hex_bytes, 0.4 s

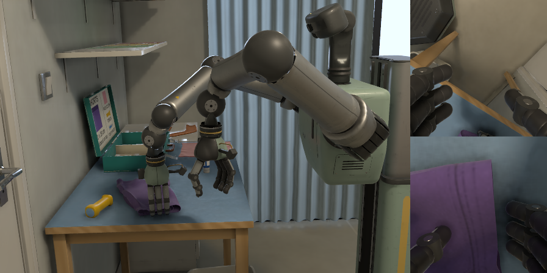R -166 548 1302, 0 100 7, 16 7 -98, 57, tips 0 -38 145, 23 36 147, 0 36 147, -23 36 147. L 2 420 1109, -3 100 0, -82 -3 -57, 54, tips 0 37 145, 23 -35 147, 0 -35 147, -23 -35 147. Base. Camera 1352, -1 24 97, 100 3 0

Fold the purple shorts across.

7FC7FE8248008008008ED800800800800800800800800800800800800800800800800800800939800800800800800800800800800800800800800800800
